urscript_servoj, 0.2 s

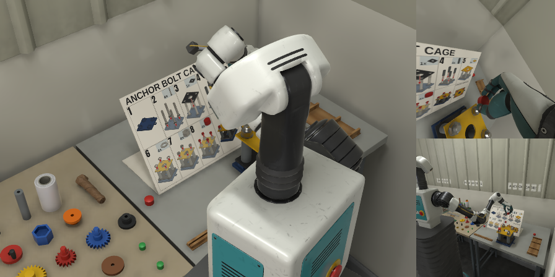R joints 31 34 84 -9 -97 46, 478 -569 286, -10 -15 -98, 42 -90 9, 20, tips 17 28 126, 19 63 125, 1 62 124, -10 41 66, -21 39 60. Torso joints 454. Base. Camera -320 505 1237, 49 -57 -66, -77 -64 -2
servoj([0.5444, 0.5934, 1.4611, -0.1559, -1.6919, 0.8107])
rq_move(203)
set_thumb([0.017, 0.028, 0.126])
set_index([0.019, 0.063, 0.125])
set_middle([0.001, 0.062, 0.124])
set_ring([-0.010, 0.041, 0.066])
set_little([-0.021, 0.039, 0.060])
set_torso([0.454])
set_base([0.000, 0.000, 0.0000])

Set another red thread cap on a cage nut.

servoj([0.3324, 0.6538, 1.6265, 0.0012, -1.6305, 0.8534])
rq_move(243)
set_thumb([0.017, 0.036, 0.125])
set_index([0.020, 0.059, 0.124])
set_middle([0.002, 0.059, 0.123])
set_little([-0.021, 0.039, 0.059])
